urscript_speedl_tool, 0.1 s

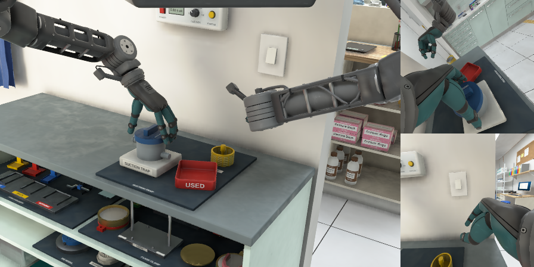R 154 388 1086, -26 67 70, 69 -37 61, 10, tips 15 29 125, 15 65 126, 6 43 74, -10 40 66. L -114 462 1109, -1 100 0, -89 -1 46, 96, tips 15 11 124, 21 -104 125, 4 -104 125, -13 -105 122. Base. Camera 1422, 2 38 93, 100 -4 0

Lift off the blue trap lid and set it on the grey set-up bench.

speedl(in_tool([0.000, 0.000, 0.000, 0.00, 0.00, 0.00]), a=5) # right
rq_move(227) # right
set_thumb([0.000, 0.000, 0.000]) # right
set_index([0.000, 0.000, 0.000]) # right
set_middle([0.000, 0.000, 0.000]) # right
set_ring([0.000, 0.000, 0.000]) # right
speedl(in_tool([-0.004, 0.010, 0.000, 0.02, -0.02, 2.08]), a=5) # left
rq_move(0) # left
set_thumb([0.000, 0.000, 0.000]) # left
set_index([0.000, 0.000, 0.000]) # left
set_middle([0.000, 0.000, 0.000]) # left
set_ring([0.000, 0.000, 0.000]) # left
set_base([0.000, 0.000, 0.00])
